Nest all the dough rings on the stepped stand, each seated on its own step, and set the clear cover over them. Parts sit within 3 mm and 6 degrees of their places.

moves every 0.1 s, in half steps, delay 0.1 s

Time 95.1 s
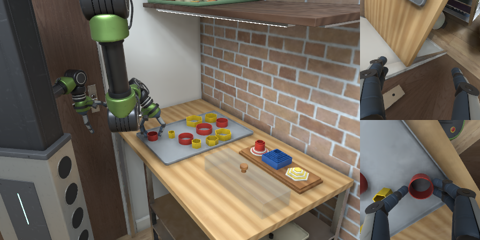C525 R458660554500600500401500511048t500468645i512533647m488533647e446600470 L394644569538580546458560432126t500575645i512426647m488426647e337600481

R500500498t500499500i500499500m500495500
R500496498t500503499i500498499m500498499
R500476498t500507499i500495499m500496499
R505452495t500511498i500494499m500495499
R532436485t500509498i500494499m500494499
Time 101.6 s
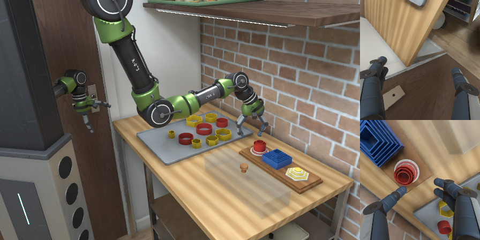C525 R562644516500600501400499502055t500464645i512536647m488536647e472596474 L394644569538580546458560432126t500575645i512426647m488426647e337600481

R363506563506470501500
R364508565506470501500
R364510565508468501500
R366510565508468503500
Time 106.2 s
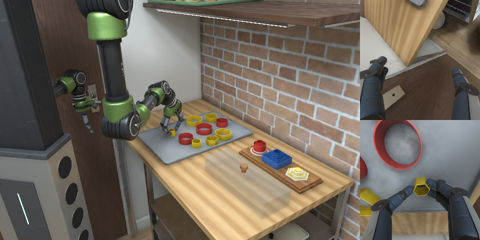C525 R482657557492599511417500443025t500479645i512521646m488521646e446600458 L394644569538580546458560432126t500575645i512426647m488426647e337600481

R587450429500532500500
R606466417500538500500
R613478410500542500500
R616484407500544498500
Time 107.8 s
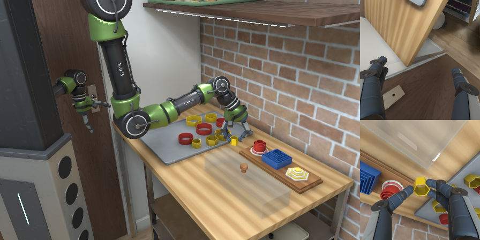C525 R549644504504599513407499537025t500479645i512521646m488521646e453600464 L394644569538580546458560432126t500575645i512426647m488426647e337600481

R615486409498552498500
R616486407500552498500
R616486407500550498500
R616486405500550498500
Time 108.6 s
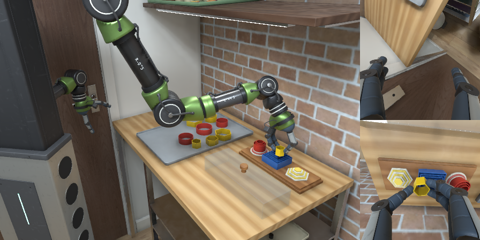C525 R586641476510599509439499579025t500479645i512521646m488521646e483593468 L394644569538580546458560432126t500575645i512426647m488426647e337600481

R569510442500524498500
R543518462500516498500
R521516479
hold
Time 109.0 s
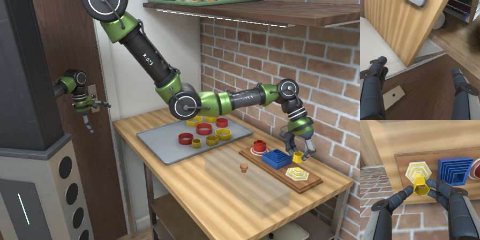C525 R597643467511599507450499586025t500479645i512521646m488521646e496586467 L394644569538580546458560432126t500575645i512426647m488426647e337600481

hold
hold
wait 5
R494496499
hold
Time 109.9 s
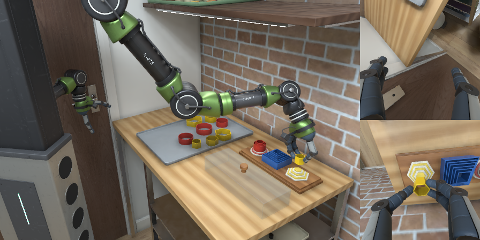C525 R598643467512599507451500587025t500479645i512521646m488521646e497585467 L394644569538580546458560432126t500575645i512426647m488426647e337600481

hold
hold
hold
R498512498500502500500
R498526498502504502500
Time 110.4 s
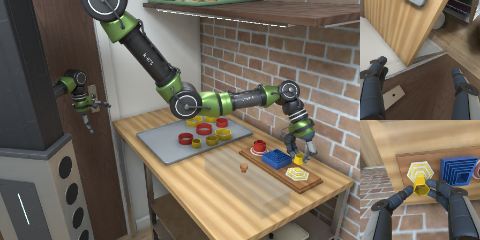C525 R598643467512599507451500587025t500479645i512521646m488521646e497586467 L394644569538580546458560432126t500575645i512426647m488426647e337600481

R498536498
R498538498
R498532498
R498524498
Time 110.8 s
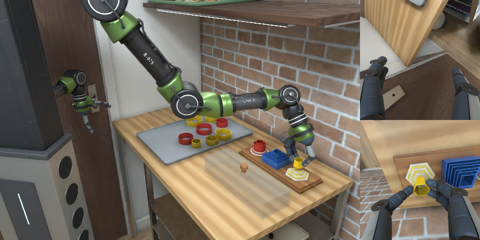C525 R598648467511599508452499588025t500479645i512521646m488521646e498585467 L394644569538580546458560432126t500575645i512426647m488426647e337600481

hold
hold
hold
hold
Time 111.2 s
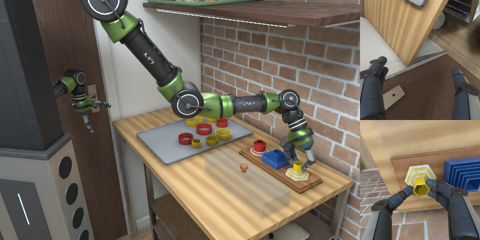C525 R598651467511599508452499588025t500479645i512521646m488521646e498585467 L394644569538580546458560432126t500575645i512426647m488426647e337600481

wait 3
Rt500504499i500497499m500496499
R498496498t500501500i500499500m500499500
R498494498t500498500i500502500m500502500
R498490500t500497500i500503500m500503500
R496468503500498500500t500496500i500504500m500504500
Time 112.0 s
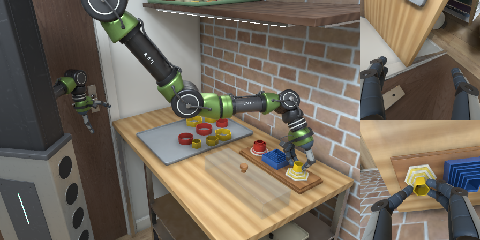C525 R598651467511599508452499588027t500478645i512521646m488522647e498585467 L394644569538580546458560432126t500575645i512426647m488426647e337600481

R492448513500492500500t500492500i500508500m500508500
R476440546498480502500t500484500i500516500m500516500
R457448583498466502500t500480500i500521500m500521500
R443466613498456502500t500484500
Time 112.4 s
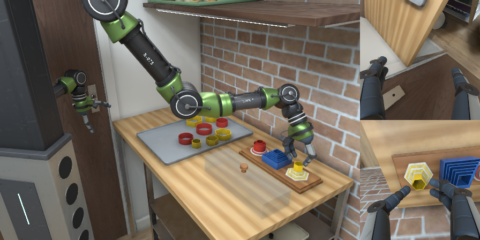C525 R597645469511599508449499586043t500469645i512530647m488530647e496586468 L394644569538580546458560432126t500575645i512426647m488426647e337600481

R437484628498450502500
R437496630496448503500t500496500
R439504628497446505500
R440504623496446503500
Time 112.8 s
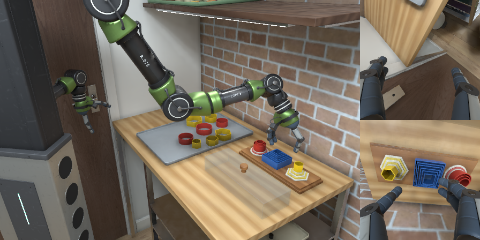C525 R588642487507599508429499571075t500454645i512546647m488546647e488590472 L394644569538580546458560432126t500575645i512426647m488426647e337600481

R442504619498446502500
R443504617498446502500
R443504615498446502500
R445504613498446500500
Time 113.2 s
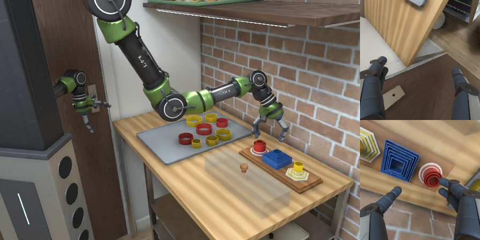C525 R579643507503600508412499548076t500453645i512546646m488546647e483591476 L394644569538580546458560432126t500575645i512426647m488426647e337600481

R445504613498446500500
R447504612498446500500
R445504611496446501500
R445504613496446501500
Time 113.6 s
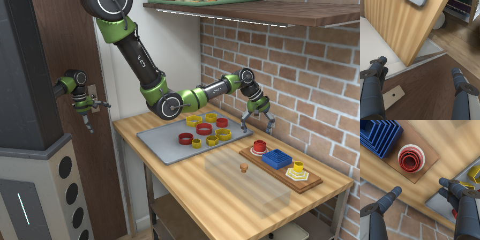C525 R571644525501600506402499520076t500453645i512546646m488546647e479592480 L394644569538580546458560432126t500575645i512426647m488426647e337600481

R445504613496446501500
R443504615498446500500
R443504617498446498500
R442504619498446498500
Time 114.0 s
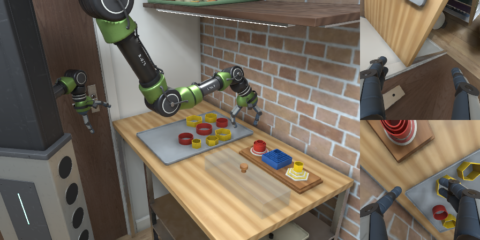C525 R563645542499600504400499491076t500453645i512546646m488546647e478591485 L394644569538580546458560432126t500575645i512426647m488426647e337600481

R440504623498446498500
R437504630498446498500
R435508632498448498500
R439518626500452498500
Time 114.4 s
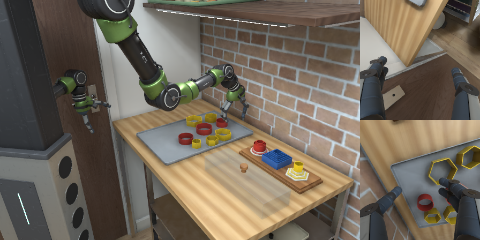C525 R554646562499600501407499462076t500453645i512546646m488546647e478589492 L394644569538580546458560432126t500575645i512426647m488426647e337600481

R444528609500458498500
R458536578500468498500
R474536548500478500500
R487526522
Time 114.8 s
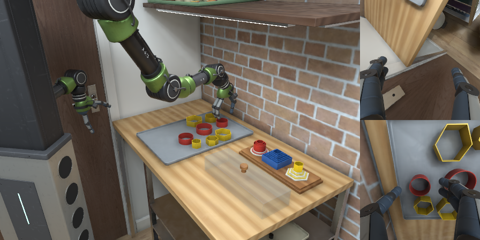C525 R546650580500600500419500442076t500453645i512546646m488546647e479584502 L394644569538580546458560432126t500575645i512426647m488426647e337600481

hold
R496504501
hold
hold
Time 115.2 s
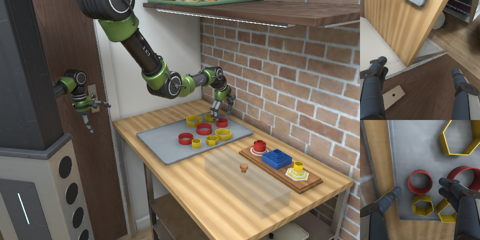C525 R544653583499600500422499437076t500453645i512546646m488546647e479583504 L394644569538580546458560432126t500575645i512426647m488426647e337600481

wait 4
R500498498
hold
R500498498
hold
hold
R498514498t500505500i500495500m500495500
R498528498
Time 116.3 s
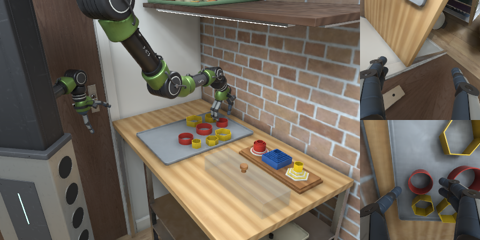C525 R545654583499600500422499437076t500453645i512546646m488546647e479583504 L394644569538580546458560432126t500575645i512426647m488426647e337600481

R498538498t500505500i500495500m500495500
R498534500t500505500i500495500m500495500
R498524498t500505500i500495500m500495500
Rt500505500i500495500m500495500
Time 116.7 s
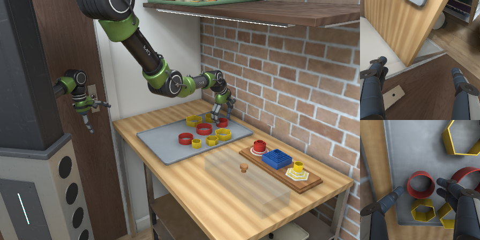C525 R545659583499600500422499438065t500459645i512541646m488541647e480582505 L394644569538580546458560432126t500575645i512426647m488426647e337600481

Rt500505500i500495500m500495500
Rt500505500i500495500m500495500
Rt500500501i500499500m500499500
R498494498t500503500i500498500m500498500
R498472498t500507499i500496500m500495500
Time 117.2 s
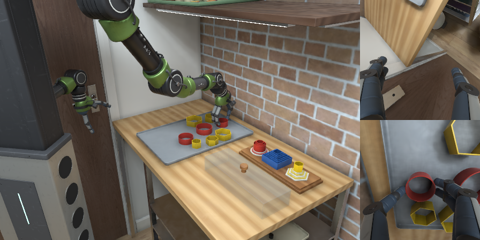C525 R545660583499600500422499437056t500463646i512536647m488536647e481582505 L394644569538580546458560432126t500575645i512426647m488426647e337600481

R501448494500502498500t500510498i500494499m500494499
R512432468500508498500i500493499m500493499
R524430436500516500500t500509499i500492499m500492499
R537442402500524500500
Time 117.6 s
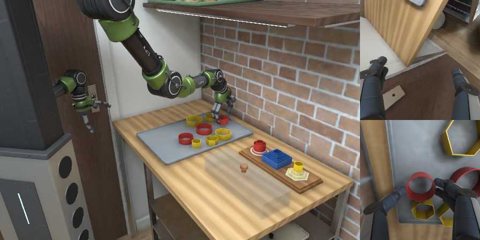C525 R545655582500600500421500438055t500464645i512536647m488536647e479583503 L394644569538580546458560432126t500575645i512426647m488426647e337600481

R546458379500530500500
R552470364500534500500
R555476359500536500500
R555478357500538500500
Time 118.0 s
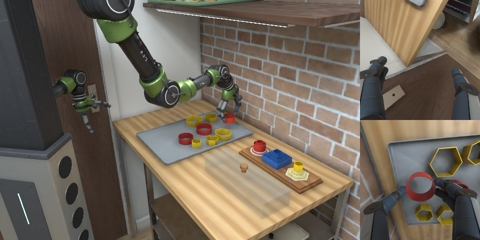C525 R552647565500600500413500450055t500464645i512536647m488536647e477589493 L394644569538580546458560432126t500575645i512426647m488426647e337600481

R555478357498540500500
R553476357498540500500
R553476357498540500500
R555476357500538500500
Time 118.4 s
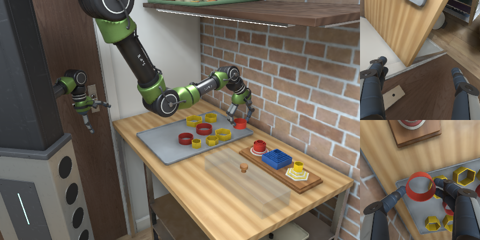C525 R561644543500600500405500469055t500464645i512536647m488536647e476592484 L394644569538580546458560432126t500575645i512426647m488426647e337600481

R555478359498536500500
R550484368498532498500
R544490383498526498500
R532504411500520498500
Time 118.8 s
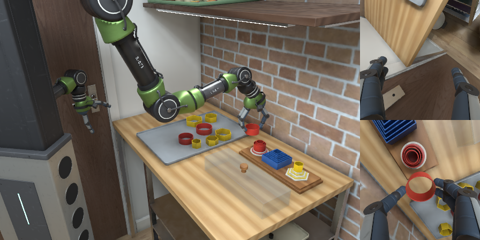C525 R570641522499600500401499489054t500464645i512536647m488536647e477593478 L394644569538580546458560432126t500575645i512426647m488426647e337600481

R520512441500512500500
R510514466
hold
hold
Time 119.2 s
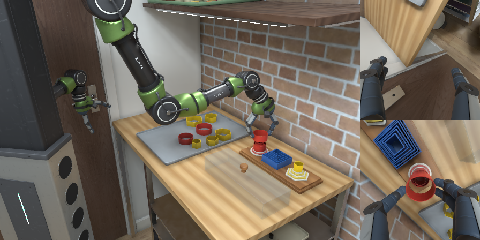C525 R574642510499600500400500497054t500464645i512536647m488536647e478594474 L394644569538580546458560432126t500575645i512426647m488426647e337600481

hold
hold
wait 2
R496516499
R496534499
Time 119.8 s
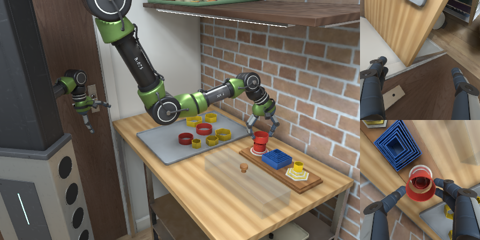C525 R574643510500600500400500498054t500464645i512536647m488536647e478594474 L394644569538580546458560432126t500575645i512426647m488426647e337600481

R496552499
R498556498500502500500
R498548498
R498536498
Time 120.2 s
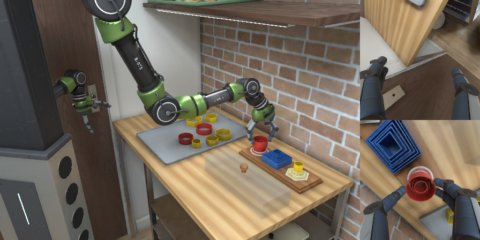C525 R574649510499600500400499498054t500464645i512536647m488536647e478594474 L394644569538580546458560432126t500575645i512426647m488426647e337600481

R498520498500500500500
hold
hold
hold
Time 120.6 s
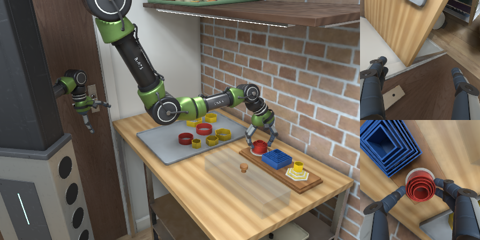C525 R574654509499600500400499498054t500464645i512536647m488536647e478594474 L394644569538580546458560432126t500575645i512426647m488426647e337600481

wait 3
Rt500505499i500496499m500496499
R498496498t500499500i500499500m500499500
R498494498t500498500i500502500m500502500
R498490498t500497500i500503500m500503500
R496468501t500497500i500504500m500504500
R488446504t500492500i500508500m500508500
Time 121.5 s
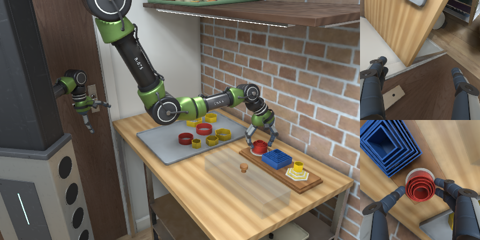C525 R574654509499600500400499498058t500462645i512537647m488537647e478594474 L394644569538580546458560432126t500575645i512426647m488426647e337600481

R456434518500502500500t500487500i500513500m500513500
R418440536500504500500
R384462550500506500500
R365484557500506500500t500497500
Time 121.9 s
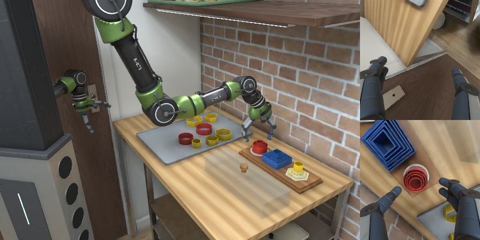C525 R569646512499600500400499499081t500451646i512548647m488549647e474595474 L394644569538580546458560432126t500575645i512426647m488426647e337600481

R357500560500506500500
R355506562500508500500
R355510562500508500500
R355510562500508500500
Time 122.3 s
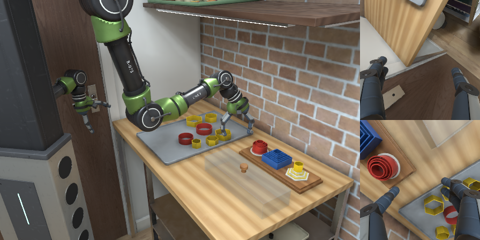C525 R548644521500600500400500502086t500448646i512551647m488551647e461598471 L394644569538580546458560432126t500575645i512426647m488426647e337600481

R355512562500508500500
R355512562
R355512562500506502500
R357512562502506502500
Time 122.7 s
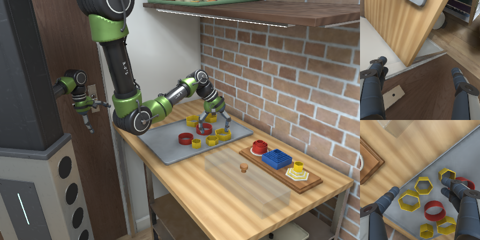C525 R526646532500600499400500507086t500448646i512551647m488551647e453600468 L394644569538580546458560432126t500575645i512426647m488426647e337600481

R367516559502506502500
R382522551500506502500
R412530536
R443532524
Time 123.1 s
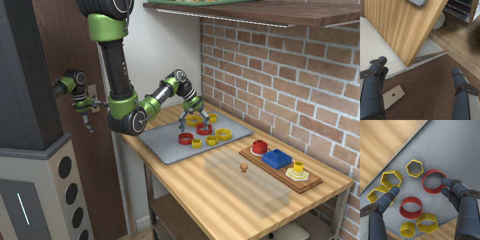C525 R505649541500600500400500510086t500448646i512551647m488551647e449600466 L394644569538580546458560432126t500575645i512426647m488426647e337600481

R469524512
hold
hold
hold
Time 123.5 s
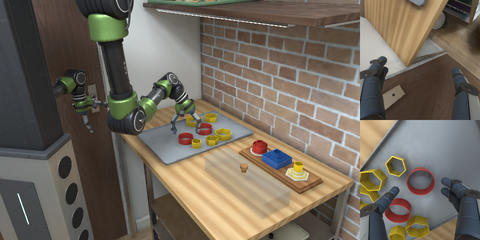C525 R498653545500600499401500511086t500448646i512551647m488551647e449600466 L394644569538580546458560432126t500575645i512426647m488426647e337600481

hold
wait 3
R500516498t500504500i500496500m500496500
R500532500t500505500i500495500m500495500
R500540500i500495500
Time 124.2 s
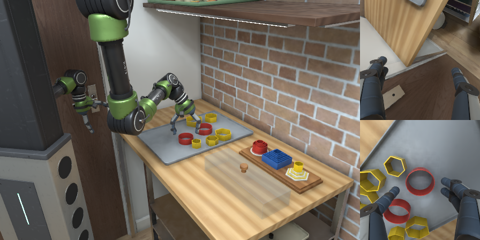C525 R498654545499600500401499511083t500450646i512549647m488550647e449600466 L394644569538580546458560432126t500575645i512426647m488426647e337600481

R500538500t500505500i500495500m500495500
R500526498t500505500i500495500m500495500
Rt500505500i500495500m500495500
Rt500505500i500495500m500495500
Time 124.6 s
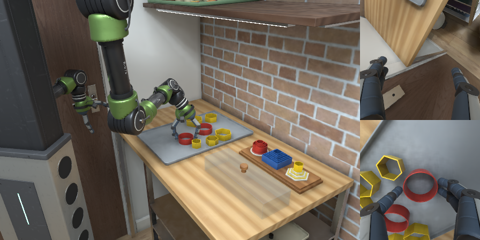C525 R498660545499600500401499511071t500455646i512543647m488544647e449600467 L394644569538580546458560432126t500575645i512426647m488426647e337600481

Rt500505500i500495500m500495500
Rt500500499i500499500m500495500
R498496498t500502500i500499500m500499500
R498476498t500506500i500496500m500497500
R504454497t500510499i500494499m500495499
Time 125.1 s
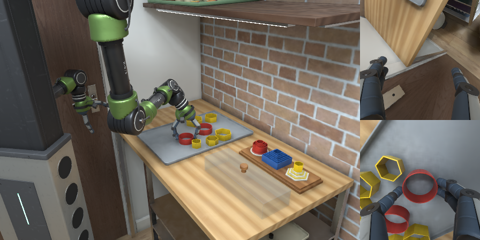C525 R498660545499600500401499511067t500457645i512541647m488541647e449600466 L394644569538580546458560432126t500575645i512426647m488426647e337600481

R528434486t500510499i500493499m500494499
R557430472i500492499m500492499
R589440457t500509499
R610456447
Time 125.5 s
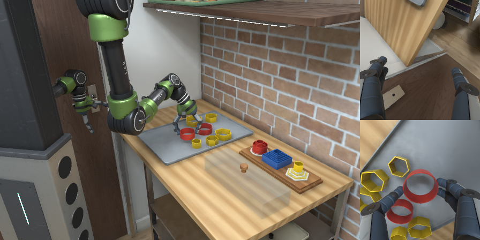C525 R501652543499600500401499511065t500459645i512541646m488541646e449600466 L394644569538580546458560432126t500575645i512426647m488426647e337600481

R621470441
R627476440
R629480440
R629480438
